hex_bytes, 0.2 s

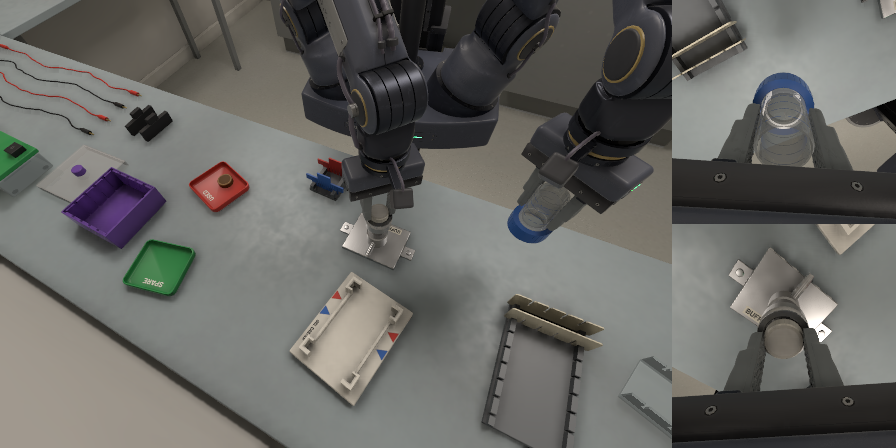R 46 469 321, 0 100 0, -97 0 -26, 32. L 265 393 261, 0 100 0, -53 0 85, 40. Base. Camera 579, -5 85 53, 100 6 0

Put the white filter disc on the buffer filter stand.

8017FF826800800800C22800800800800800800B08800800800
